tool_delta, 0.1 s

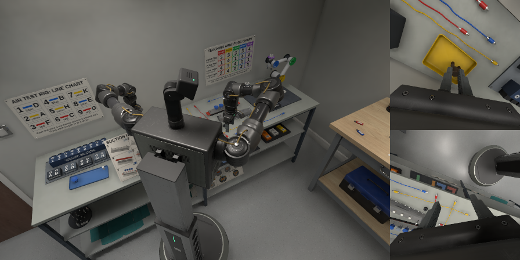R 157 992 1051, 0 100 0, -49 0 -87, 71. L -533 1115 1310, 0 100 0, -71 0 -71, 15. Base. Camera 1248, -5 69 72, 100 7 0

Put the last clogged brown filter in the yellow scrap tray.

R500500500 L493517514500500540497 B500500500
